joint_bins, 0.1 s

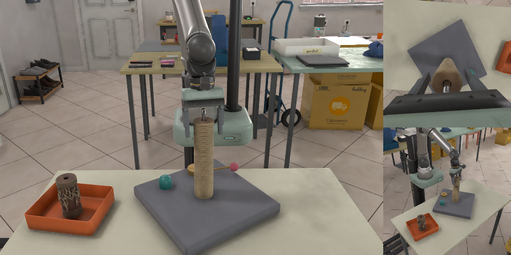R joints 49 13 54 115 -13 48 3, 493 1 250, 17 3 -98, 15 -99 0, 82. Torso joints 431. Base. Camera 1335 -32 641, -91 0 -41, 1 100 -2

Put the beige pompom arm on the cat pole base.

132 123 130 127 134 132 123 189 128 128 128 128
